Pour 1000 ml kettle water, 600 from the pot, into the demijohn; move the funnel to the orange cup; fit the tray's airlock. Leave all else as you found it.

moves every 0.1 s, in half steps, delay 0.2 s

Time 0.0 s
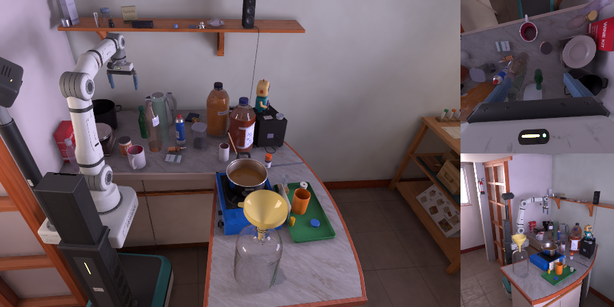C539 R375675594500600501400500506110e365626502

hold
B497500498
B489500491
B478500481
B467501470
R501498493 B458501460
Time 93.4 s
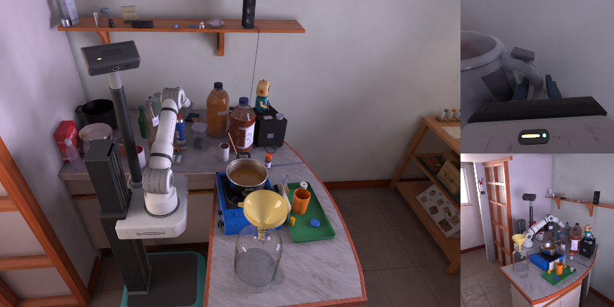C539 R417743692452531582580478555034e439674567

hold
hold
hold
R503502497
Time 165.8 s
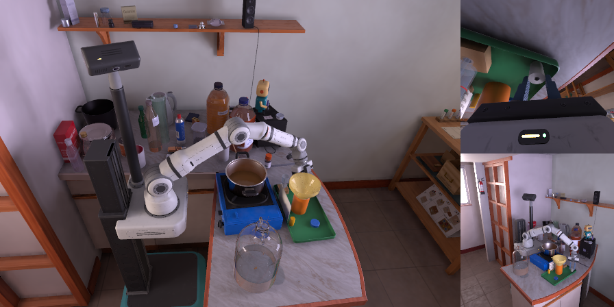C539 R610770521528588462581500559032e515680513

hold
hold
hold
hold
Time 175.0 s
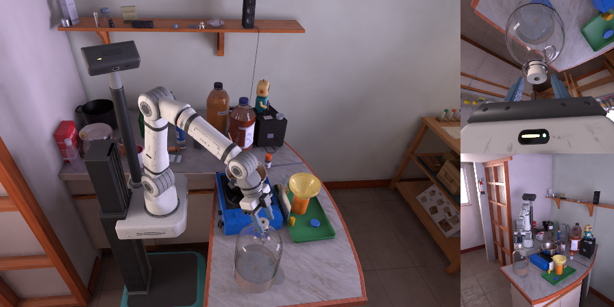C539 R538697403538588472560500580056e443626473

R491452519500504500500
R501446548497516499500
R517460575497528499500
R529472592498536501500
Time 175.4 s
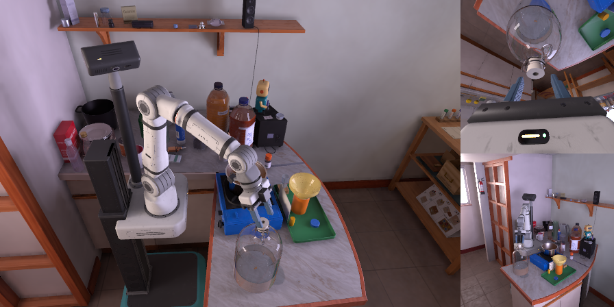C539 R537690407537588470563500578056e440626476

R531476598500540500500
R531478598499542498500
R531478598499542498500
R532480599497542499500
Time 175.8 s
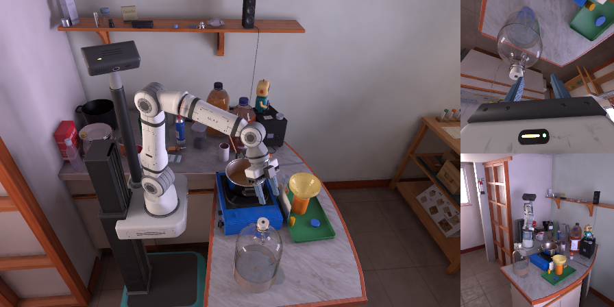C539 R543684427527588461582500558056e439625479

R534484603499540498500
R536494609499540498500
R536504613499538498500
R537518615500536500500
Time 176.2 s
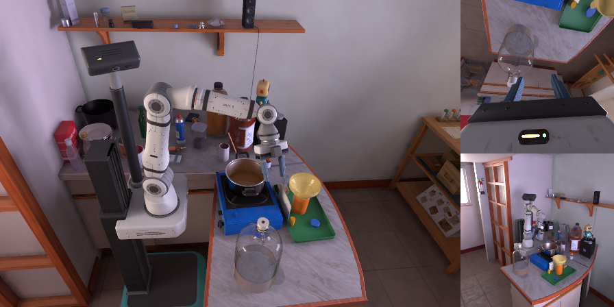C539 R549681448516587453595500532056e448626480

R536532613500532500500
R536548609500526500500
R536562602500518500500
R532574595502512499500
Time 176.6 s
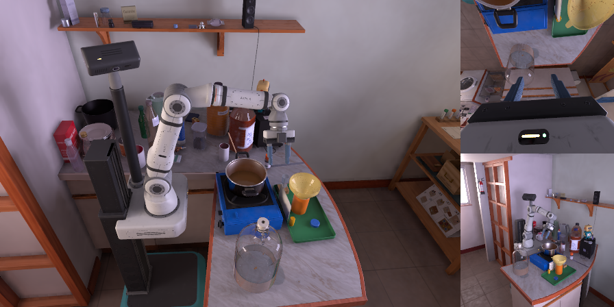C539 R557687471505586450600500510056e463630486

R530582589502508499500
R528590584
R528594579
R529596577
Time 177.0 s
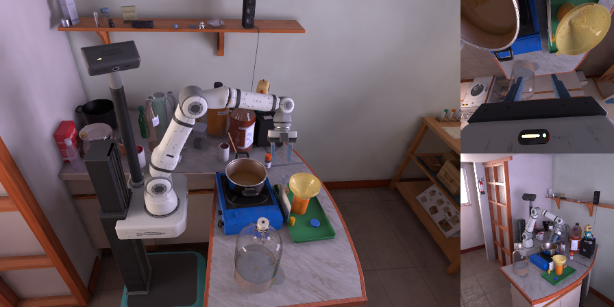C539 R563703490501587450600500503056e475636494

R528596575
R528596575
R530596574
R540596563
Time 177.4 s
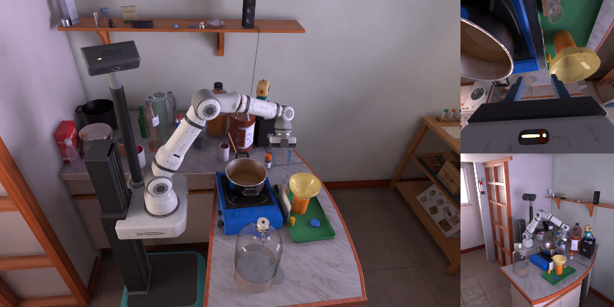C539 R569723505501587450600501503056e486644502

R548594551
R548582536
R538562523
R522532510
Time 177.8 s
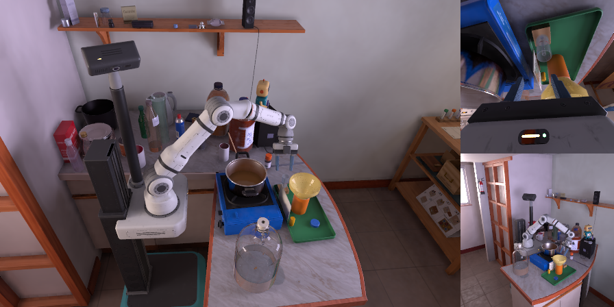C539 R578742516501587450600501503056e498657511

hold
R502500499499500498500
hold
R500500500
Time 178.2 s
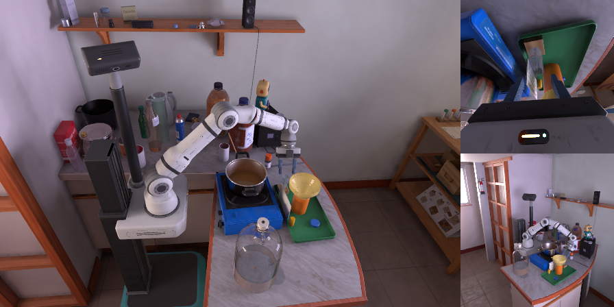C539 R581746518501587450600500503056e502661512

hold
hold
hold
R500522489
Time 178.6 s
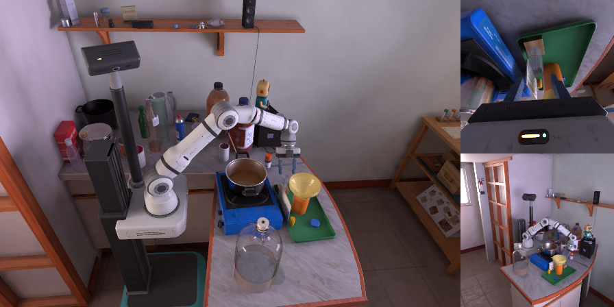C539 R581746518502586450600500503056e501661512

R498542479
R498550479
R499542487
R498538494
